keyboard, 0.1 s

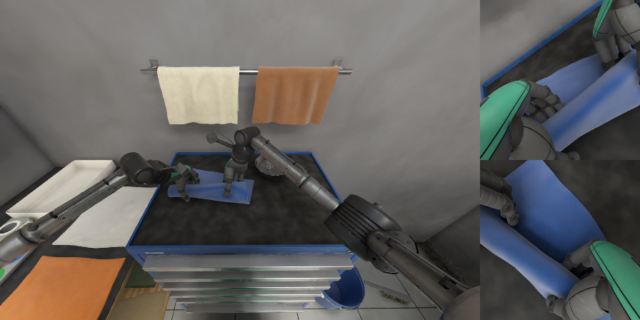R -49 439 380, -19 77 -60, -18 58 80, 17, tips 15 32 125, 21 64 126, 4 62 125, -12 57 122, -27 58 109. L -171 435 384, 21 98 -3, -18 1 -98, 56, tips 14 -11 125, 21 -82 126, 4 -82 125, -12 -83 122, -27 -85 109. Base. Head 0 36. Camera 577, 0 61 79, 100 0 0

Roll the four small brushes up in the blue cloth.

R> x16 L> s1 i3
